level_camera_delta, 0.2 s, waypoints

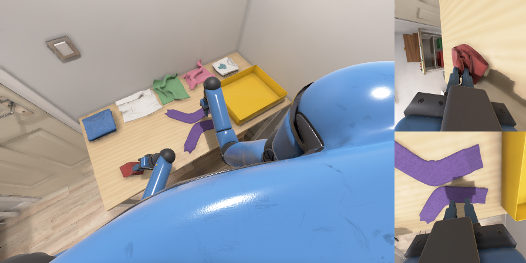R 67 740 493, 0 100 0, 90 0 43, 22. L -321 803 180, -82 56 -13, 56 83 9, 12. Base. Camera 851, 0 89 45, 100 0 0

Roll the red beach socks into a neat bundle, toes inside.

L500501500500500500498 B500500500
